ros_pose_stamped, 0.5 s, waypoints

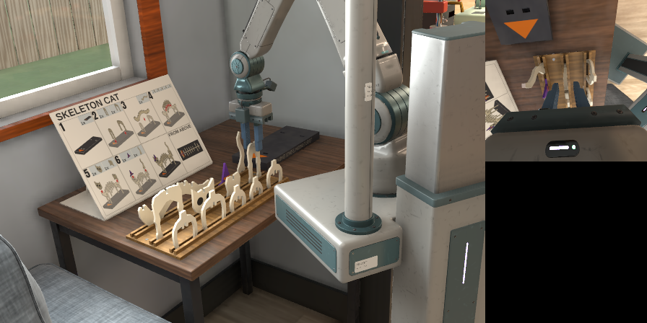R 420 163 878, -1 0 -100, -87 -50 1, 28. Base. Camera -898 685 1430, 86 -32 -39, -37 -93 -7
pose: {position: {x: 0.4205, y: 0.1626, z: 0.8780}, orientation: {x: 0.866, y: -0.500, z: -0.006, w: 0.004}}
gripper: {position: 0.0284}
base: {forward: 0.0000, left: 0.0000, turn_left: 0.000}

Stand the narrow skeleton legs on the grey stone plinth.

pose: {position: {x: 0.4202, y: 0.1630, z: 0.8720}, orientation: {x: 0.866, y: -0.500, z: -0.005, w: 0.003}}
base: {forward: 0.0002, left: 0.0000, turn_left: 0.000}
